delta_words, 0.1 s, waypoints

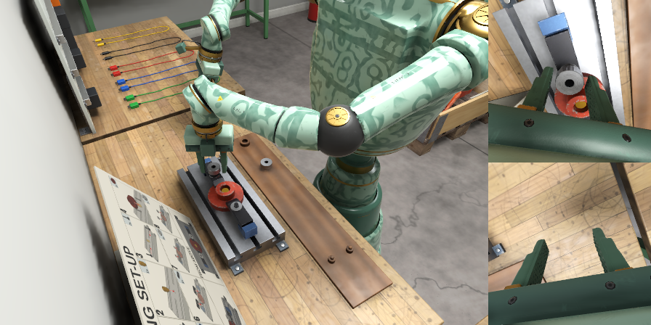R -152 560 905, -29 95 -8, -28 0 96, 59. L -97 590 607, 0 100 0, 100 0 -3, 43. Base. Camera 688, -2 69 73, 100 3 0

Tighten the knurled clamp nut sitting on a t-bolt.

R right 0 cw 1 L down 1 near 1 cw 1 open 1 B500500500
